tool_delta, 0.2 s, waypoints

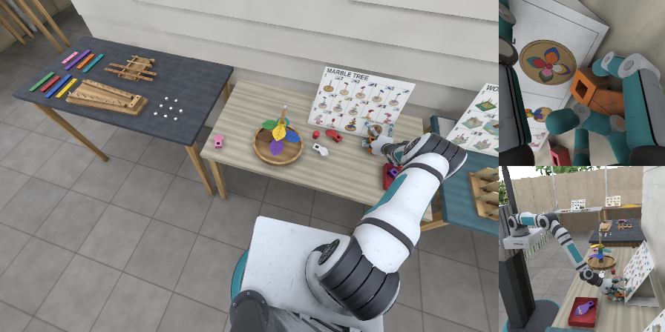R 661 904 653, 11 61 78, -65 64 -41, 91, tips 0 -107 139, 31 -10 147, -12 -17 93, -20 27 147, -97 -32 140. Camera 1649, 0 88 48, 100 0 0

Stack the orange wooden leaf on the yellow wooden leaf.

R500500500500500500495t500500500i492503500m500500500r505493500l500500500
